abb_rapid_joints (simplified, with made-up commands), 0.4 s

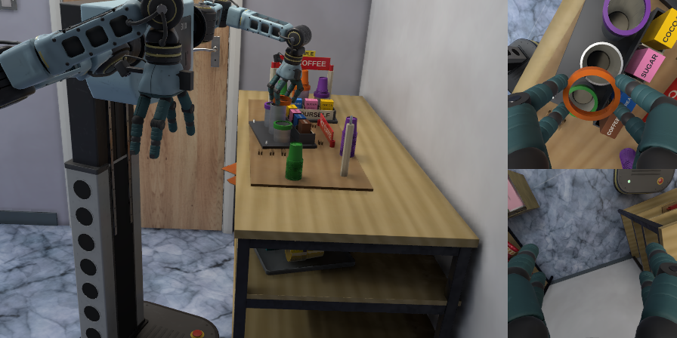R joints -48 80 74 124 99 -115 -63, 319 -411 309, 0 0 -100, 0 100 0, 112, tips 19 -66 131, 19 66 131, -19 66 131, -19 -66 131. L joints 83 110 -93 119 -97 93 65, 262 511 159, -20 12 -97, 56 83 -1, 48, tips 19 31 131, 19 -33 131, -19 -34 131, -19 32 131. Torso joints 778. Base. Camera 750 -1176 619, -30 87 -39, 94 35 6
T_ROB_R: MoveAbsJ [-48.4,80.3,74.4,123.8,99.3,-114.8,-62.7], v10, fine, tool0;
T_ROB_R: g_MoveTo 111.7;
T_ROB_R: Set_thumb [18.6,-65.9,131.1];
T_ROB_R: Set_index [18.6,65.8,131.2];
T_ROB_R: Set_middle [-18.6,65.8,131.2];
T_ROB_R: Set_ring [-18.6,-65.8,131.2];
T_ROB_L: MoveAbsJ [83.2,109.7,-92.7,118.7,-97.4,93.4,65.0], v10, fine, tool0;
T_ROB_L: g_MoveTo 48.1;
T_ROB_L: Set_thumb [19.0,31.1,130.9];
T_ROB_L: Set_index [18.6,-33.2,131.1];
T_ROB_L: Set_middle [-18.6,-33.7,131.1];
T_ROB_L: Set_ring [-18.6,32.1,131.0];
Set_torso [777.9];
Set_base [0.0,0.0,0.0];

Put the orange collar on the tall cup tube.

T_ROB_R: MoveAbsJ [-48.4,80.3,74.4,123.8,99.2,-114.7,-62.8], v10, fine, tool0;
T_ROB_R: Set_thumb [18.6,-65.8,131.2];
T_ROB_R: Set_index [18.6,65.7,131.2];
T_ROB_R: Set_middle [-18.6,65.7,131.2];
T_ROB_R: Set_ring [-18.6,-65.7,131.2];
T_ROB_L: MoveAbsJ [82.3,112.2,-93.0,116.5,-98.9,93.0,60.4], v80, fine, tool0;
T_ROB_L: g_MoveTo 33.3;
T_ROB_L: Set_thumb [18.8,23.2,129.8];
T_ROB_L: Set_index [18.6,-19.2,128.5];
T_ROB_L: Set_middle [-18.6,-20.2,129.1];
T_ROB_L: Set_ring [-18.6,18.2,128.2];
